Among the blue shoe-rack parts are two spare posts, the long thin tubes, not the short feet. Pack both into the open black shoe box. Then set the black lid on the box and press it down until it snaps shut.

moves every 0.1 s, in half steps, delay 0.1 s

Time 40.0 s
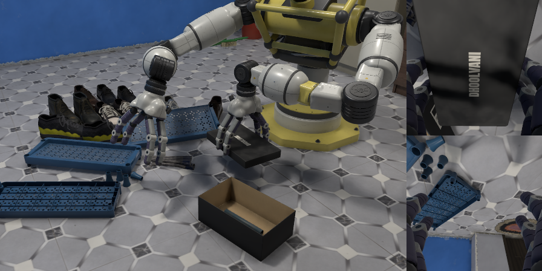C527 R431691596468589468571500430200t529387735i529613734m471612735r471387735e447636739 L542708651499600500585501552191t529609736i529392736m471392736r471608736e639630581

L492470400502492494500e527472477
L491492388500492496500e530480479
L491498388500492496500e531482482
L491500388498492496500e527484484
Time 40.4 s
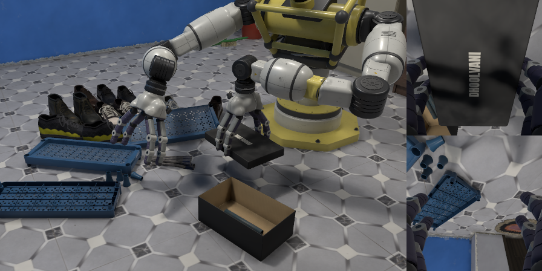C527 R431691596468589468571500430200t529387735i529613734m471612735r471387735e447636739 L541703631503600502583497556191t529609736i529392736m471392736r471608736e645625576

L492500386497492498500e523484486
L492504386497492498500e520486487
L492500386497490498500e516484489
L491498388497490498500e513482491
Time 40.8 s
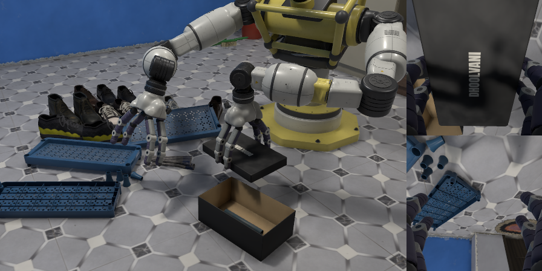C527 R431691596468589468571500430200t529387735i529613734m471612735r471387735e447636739 L539703608506600503579494560191t529609736i529392736m471392736r471608736e649622574

L491500388496492500500e509484494
L491504390496492500500e505486496
L492502386496492500500e499486497
L492500389496492500500e494486498
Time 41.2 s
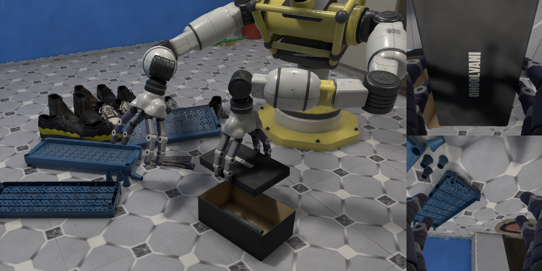C527 R431691596468589468571500430200t529387735i529613734m471612735r471387735e447636739 L537703582508600504575492566191t529609736i529392736m471392736r471608736e649619573

L491500388496492500500e486484500
L491502395496492500500e482484503
L492500400494494498500
L494500420493494500500
